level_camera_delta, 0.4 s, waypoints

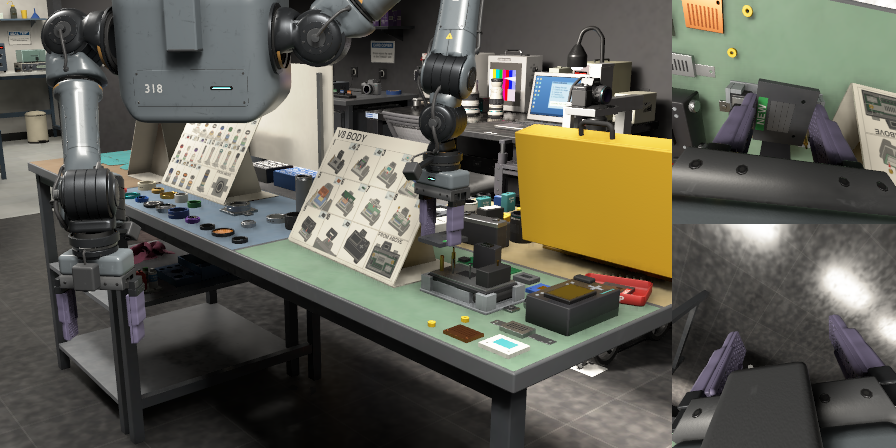R -351 437 1053, 0 100 0, -99 0 15, 94. L 185 378 1342, 0 100 0, -59 0 81, 57. Base. Camera 1393, 0 26 97, 100 2 0

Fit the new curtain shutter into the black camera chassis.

R500500500 L521496515500439500490 B500500500
